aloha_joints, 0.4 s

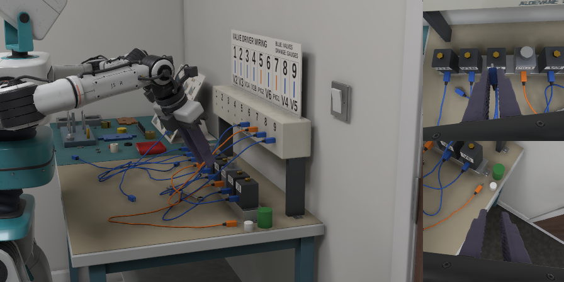R joints 132 77 -122 103 103 -68 -5, 512 -372 220, 44 24 -86, 49 -87 0, 23. L joints 83 45 -74 117 55 -97 78, 544 213 185, 57 13 -81, 23 -97 0, 13. Torso joints 376. Base. Camera 264 -1794 626, 18 95 -24, 98 -19 -2
[1.456, 0.791, -1.286, 2.036, 0.959, -1.686, 1.358, 0.10, 2.312, 1.348, -2.123, 1.805, 1.804, -1.180, -0.090, 0.18, 0.376, 0.000, 0.000, 0.000]

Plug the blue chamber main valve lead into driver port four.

[1.554, 0.600, -1.301, 1.726, 0.982, -1.585, 1.163, 0.00, 2.313, 1.347, -2.122, 1.804, 1.804, -1.181, -0.091, 0.18, 0.375, 0.000, 0.000, 0.000]
